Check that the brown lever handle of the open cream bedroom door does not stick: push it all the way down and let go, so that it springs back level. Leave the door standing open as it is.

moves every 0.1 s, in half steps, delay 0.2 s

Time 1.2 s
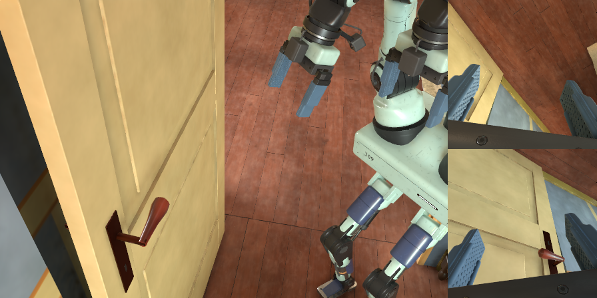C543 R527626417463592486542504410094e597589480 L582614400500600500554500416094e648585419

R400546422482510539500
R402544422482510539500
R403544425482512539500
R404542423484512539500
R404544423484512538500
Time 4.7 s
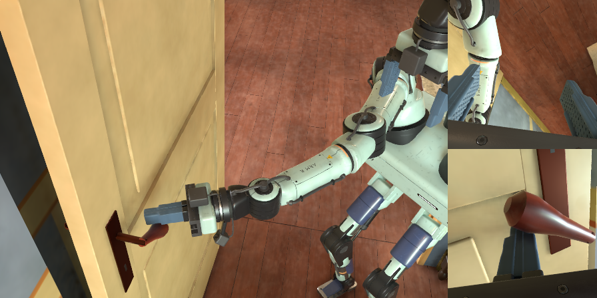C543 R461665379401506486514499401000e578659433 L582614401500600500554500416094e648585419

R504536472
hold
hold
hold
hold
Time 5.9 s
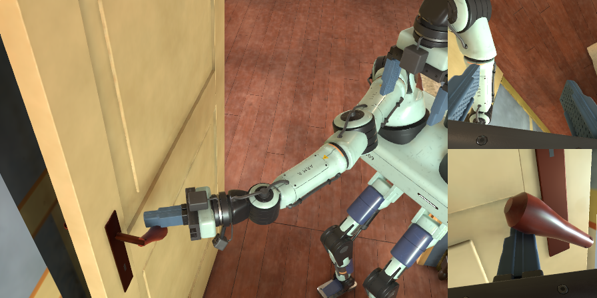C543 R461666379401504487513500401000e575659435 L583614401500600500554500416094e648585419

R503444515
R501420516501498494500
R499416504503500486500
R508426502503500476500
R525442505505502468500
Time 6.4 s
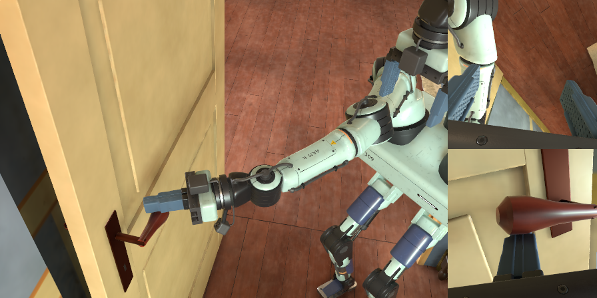C543 R462656381401507484516500401000e581649433 L582614400500600500554500416094e648585420

R559458510506500462500
R593478513506500460500
R594490511505498466500
R562500507503500478500e532432525
R523502505502500490500e497466524
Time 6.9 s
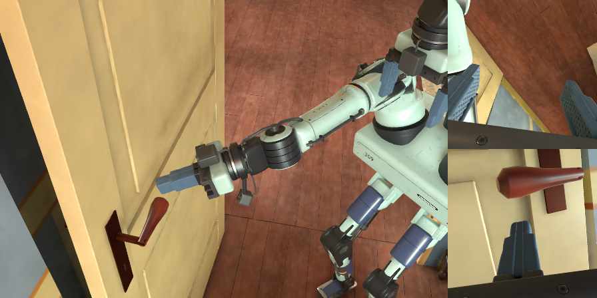C543 R475645383407533486515500401000e586624441 L582614400500600500554500416094e648585420

Re479482522
Re479488520
R506500501500500498540e481486521
R540502506501500488540e502464527
R579506513503500476540
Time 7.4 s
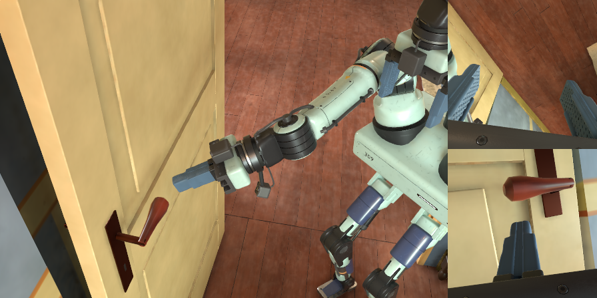C543 R478646384408538486515500401001e585619445 L582614400500600500554500416094e648585419

R600506513504500470540
R591506513506500473538
R555506510504500480500
R525506505
hold
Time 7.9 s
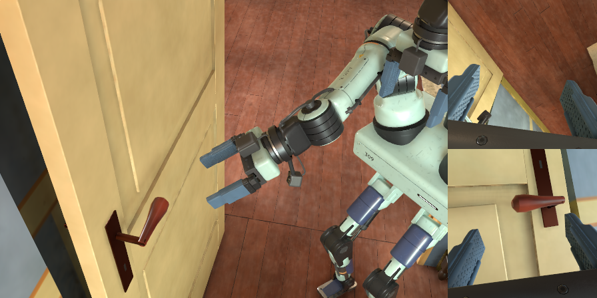C543 R494646386416553487516500401094e589608452 L582614400500600500554500416094e648585419

hold
hold
hold
hold
hold
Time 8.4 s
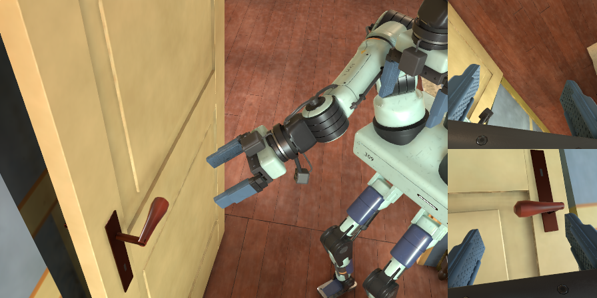C543 R495647386417554487515500401094e589608453 L582614400500600500554500416094e648585419

hold
hold
hold
hold
hold
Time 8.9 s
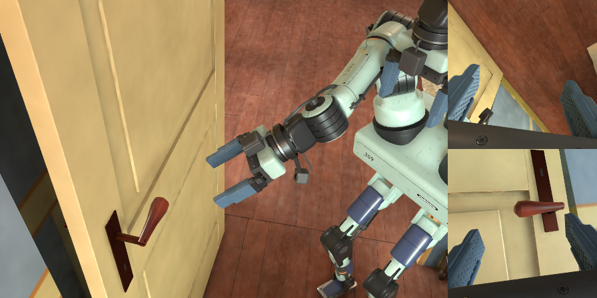C543 R495647386417554487515500401094e589608453 L582614400500600500554500416094e648585419

done
